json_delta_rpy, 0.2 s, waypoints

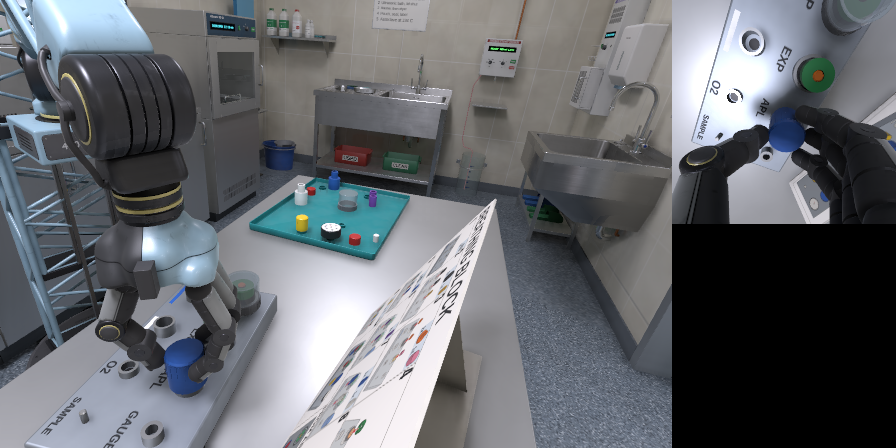R 844 -190 103, 2 3 -100, 63 78 4, 40, tips 0 -30 176, 30 22 176, 0 34 179, -30 21 177. Base. Camera 1180 -348 439, -55 72 -43, 77 63 6

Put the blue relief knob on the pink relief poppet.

{"arm": {"position": {"x": -1.1, "y": 1.7, "z": -0.1}, "rotation": {"roll": 0.0, "pitch": 0.0, "yaw": -24.1}, "grip": 0.17, "thumb": {"thumb_x": 0.0, "thumb_y": 7.5, "thumb_z": -2.0}, "index": {"index_x": 0.0, "index_y": 0.1, "index_z": -0.1}, "middle": {"middle_x": 0.0, "middle_y": -12.6, "middle_z": -3.0}, "ring": {"ring_x": 0.0, "ring_y": 1.0, "ring_z": 0.0}}, "base": {"forward": 0.1, "left": 0.0, "turn_left": 0.0}}
